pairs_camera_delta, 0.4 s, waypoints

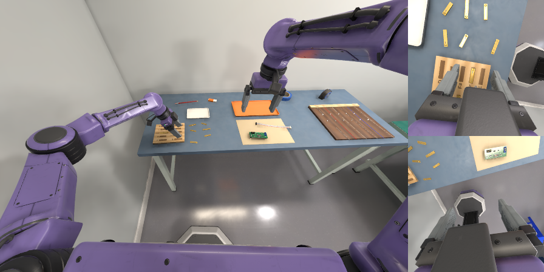R 200 -104 504, 0 63 77, 100 2 -1, 94. L -140 -32 752, 41 55 73, 9 77 -63, 70. Camera 624, 0 -63 -77

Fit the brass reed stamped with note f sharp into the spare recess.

R: position x=+1 y=+0 z=+0 | L: position x=+0 y=-14 z=-48 rotation rx=-1.6 ry=-12.0 rz=+10.0 grip=+24
